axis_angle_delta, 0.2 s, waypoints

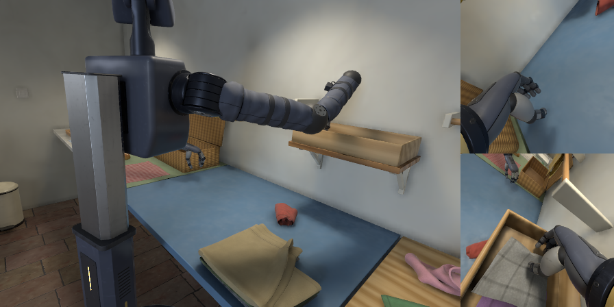R 607 -417 382, -4 -7 -100, 42 91 -8, 22, tips 15 21 124, 15 73 125, 6 44 74, -10 41 65, -22 39 59. L 531 186 108, 11 -10 -99, -75 65 -15, 36, tips 15 -21 125, 21 -73 125, 4 -72 125, -13 -73 122, -27 -75 109. Base. Camera -486 -649 556, 82 50 -27, 53 -84 5

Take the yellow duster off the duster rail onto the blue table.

right position: -0.2 -0.1 1.8; rotation: -0.87 0.36 -0.33 0.7; gripper: 2.3; thumb: 0.0 0.0 0.0; index: 0.0 0.0 0.0; middle: 0.0 0.0 -0.1; ring: 0.0 -0.1 0.1; little: 0.0 0.0 0.0
left position: -0.1 0.0 0.0; rotation: -0.64 -0.07 0.76 0.8; gripper: 3.7; thumb: 0.0 0.1 0.0; index: 0.0 0.0 0.0; middle: 0.0 0.0 0.0; ring: 0.0 0.0 0.0; little: 0.0 0.0 0.0
base: 0.0 0.0 0.0
